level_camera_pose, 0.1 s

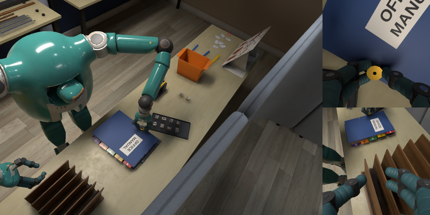R -340 882 329, 51 73 44, 62 4 -79, 29, tips 0 -24 145, 12 23 146, -12 23 146. L 53 1098 696, 0 100 0, -99 0 12, 14, tips 0 16 145, 12 -16 146, -12 -15 146. Base. Camera 1152, 12 78 61, 99 -15 0
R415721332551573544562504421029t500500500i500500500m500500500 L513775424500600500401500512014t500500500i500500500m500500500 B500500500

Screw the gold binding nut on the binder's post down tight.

L513775424500600500420500560000t500483491i500515494m500515493
